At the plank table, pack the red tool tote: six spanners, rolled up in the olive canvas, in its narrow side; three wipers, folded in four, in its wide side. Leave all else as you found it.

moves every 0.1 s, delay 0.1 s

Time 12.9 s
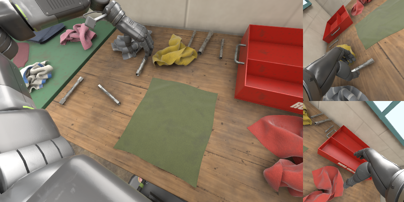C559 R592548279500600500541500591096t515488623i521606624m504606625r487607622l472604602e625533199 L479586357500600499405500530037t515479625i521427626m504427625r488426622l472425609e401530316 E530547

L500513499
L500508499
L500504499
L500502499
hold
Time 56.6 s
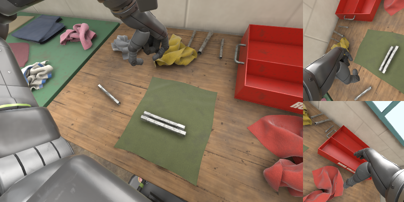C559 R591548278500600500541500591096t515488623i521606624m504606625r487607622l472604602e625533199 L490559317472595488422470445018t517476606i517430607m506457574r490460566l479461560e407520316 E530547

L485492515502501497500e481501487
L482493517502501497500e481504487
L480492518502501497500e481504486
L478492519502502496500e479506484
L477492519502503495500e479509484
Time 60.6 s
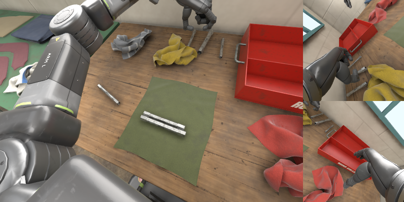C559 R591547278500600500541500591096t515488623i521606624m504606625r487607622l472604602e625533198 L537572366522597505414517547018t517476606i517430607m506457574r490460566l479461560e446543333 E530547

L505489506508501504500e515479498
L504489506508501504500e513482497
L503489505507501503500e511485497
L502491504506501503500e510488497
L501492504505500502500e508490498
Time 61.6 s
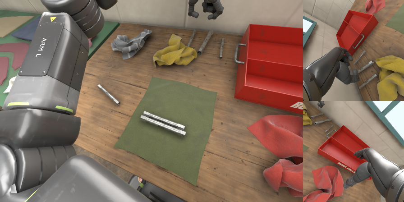C559 R591548278500600500541500591096t515488623i521606624m504606625r487607622l472604602e625533198 L540565372513597522414500551018t517476606i517430607m506457574r490460566l479461560e454528330 E530547

hold
hold
L498498500
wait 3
L501504501
L504510503
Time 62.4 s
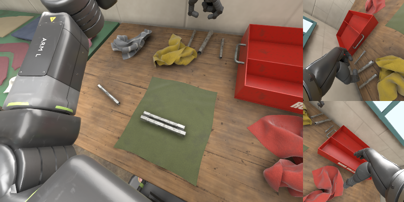C559 R591548278500600500541500591096t515488623i521606624m504606625r487607622l472604602e625533198 L540565372513597522414500551018t517476606i517430607m506457574r490460566l479461560e454528330 E530547

L508519506501500500500
L511526510501500499500
L514533513501500499500
L517537515
L516535514
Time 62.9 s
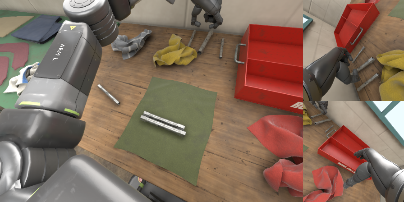C559 R591548278500600500541500591096t515488623i521606624m504606625r487607622l472604602e625533198 L546578377514596523414500551018t517476606i517430607m506457574r490460566l479461560e461535331 E530547

L513531511501500499500
L509522508
L505513505
L502505502501500500500
hold
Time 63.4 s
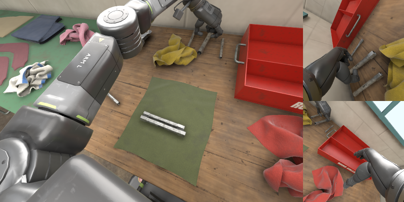C559 R591548278500600500541500591096t515488623i521606624m504606625r487607622l472604602e624533198 L552591382514596523414500551018t517476606i517430607m506457574r490460566l479461560e475544328 E530547

hold
hold
hold
L499501499
L499504499
L499509499
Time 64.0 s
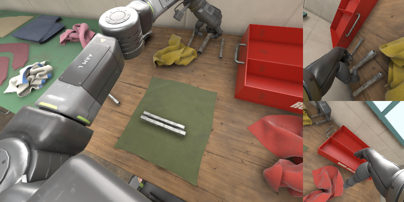C559 R591548278500600500541500591096t515488623i521606624m504606625r487607622l472604602e625533198 L552591382514596524414500551018t517476606i517430607m506457574r490460566l479461560e476545327 E530547

L499512500
L499513500
L499511500
L498509499
L499506498
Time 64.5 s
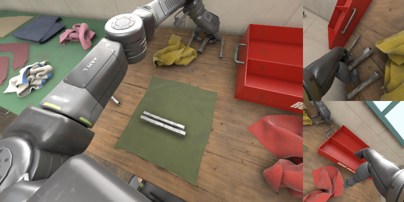C559 R591548278500600500541500591096t515488623i521606624m504606625r487607622l472604602e624533198 L552598383514596524414500551018t517476606i517430607m506457574r490460566l479461560e478548327 E530547

L498503499
L499502499
hold
hold
Li500500501
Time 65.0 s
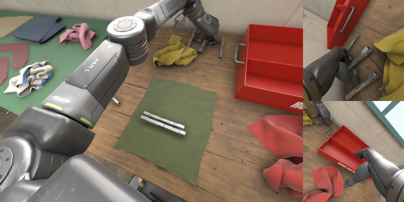C559 R591548278500600500541500591096t515488623i521606624m504606625r487607622l472604602e625533198 L552599383514596524414500551018t517476606i517430607m506457574r490460566l479461560e479550327 E530547

Lt499500500
hold
Lt500495500i500504501
hold
Li501505500
Li500505500
Lt500499500i500505500
Lt500498500i500504501
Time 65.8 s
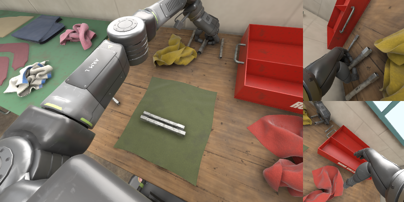C559 R591548278500600500541500591096t515488623i521606624m504606625r487607622l472604602e624533198 L552599383514596524414500551010t517471606i518435607m507457574r490460566l479461560e479550326 E530547

Lt500501500i500500501
Lt500499499i500502499r500500499l500500499
Lt501496498i501504498m500500497r500500497l501500497
Lt501494497i501506497
Li501505498m500500497r500500497l501499497
Lt500494498i501506498m500500497r500500497l501500497
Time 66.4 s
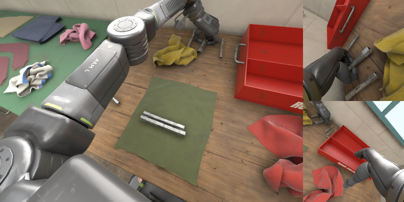C559 R591548278500600500541500591096t515488623i521606624m504606625r487607622l472604602e624533198 L552599383514596524414500551008t518470606i518438606m507456571r490460563l479461557e479550326 E530547

Lm500500497r500500497l500500498
Lm500500497r500500497l500500498
Li501507498m500500497r500500497l500500498
hold
L498499499m500500497r500499498l500499498
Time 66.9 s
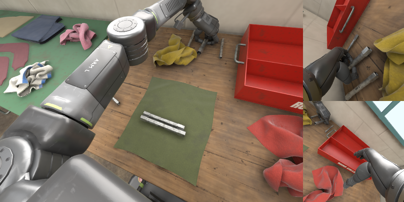C559 R591548278500600500541500591096t515488623i521606624m504606625r487607622l472604602e624533198 L552599383514596524414500551006t518469606i518438607m507456567r490460559l479461554e479550327 E530547

L498498499
L498496499
L498493498t500496498i501506498m500499498r499499499l500499499
L498490498t500498499i501504499
L498488497t500499499i501503499m500499500r499498500l500499500
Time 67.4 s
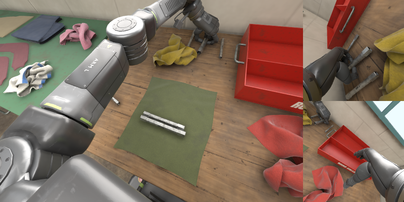C559 R591548278500600500541500591096t515488623i521606624m504606625r487607622l472604602e624533198 L552599383514596524414500551006t518469606i518438607m507456564r490459557l479459552e479549327 E530547

L498485496m500500502r500499501l500500501
L497483495t500498499i501504498e492488503
L496482494i501505498m500500501
L495481494t500497498i501506497m500500499r500499499
L495481494t500496498i500507497l500499499
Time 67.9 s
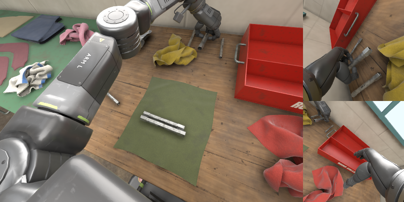C559 R591547278500600500541500591096t515488623i521606624m504606625r487607622l472604602e624533198 L551591382514596524414500551007t518469606i519438608m507455565r490458558l478459552e474544328 E530547

L496484494t500495498
L497488495i501507497r500500499
L498491497m500499499
L498495498
hold
